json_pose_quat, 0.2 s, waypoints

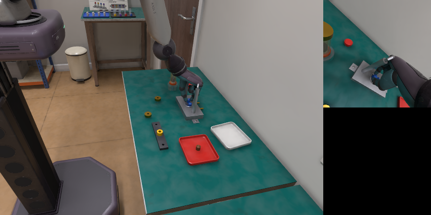R 588 -56 45, 0 -9 -100, 100 0 0, 3, tips 15 34 124, 16 58 126, 7 45 62, -10 43 56, -22 41 51. Base. Camera 306 -677 485, 21 78 -59, 97 -23 5
{"arm": {"position": [0.588, -0.056, 0.045], "rotation": [0.030, 0.707, 0.706, -0.031], "gripper": 0.003, "thumb": [0.015, 0.034, 0.124], "index": [0.016, 0.058, 0.126], "middle": [0.007, 0.045, 0.062], "ring": [-0.010, 0.043, 0.056], "little": [-0.022, 0.041, 0.051]}, "base": [0.000, 0.000, 0.000]}

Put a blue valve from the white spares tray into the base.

{"arm": {"position": [0.588, -0.055, 0.041], "gripper": 0.000, "thumb": [0.016, 0.042, 0.121], "index": [0.017, 0.050, 0.123], "ring": [-0.010, 0.043, 0.055], "little": [-0.021, 0.041, 0.051]}}
